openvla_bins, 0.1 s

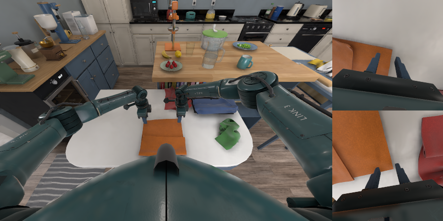R 82 46 710, 0 66 75, 0 -75 66, 42. L -128 53 699, 2 66 75, 0 -75 66, 42. Base. Head 0 49. Camera 1400, 0 -66 -75

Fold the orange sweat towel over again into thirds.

128 130 131 125 127 128 98 128 131 130 125 128 128 96 128 128 128 128 128
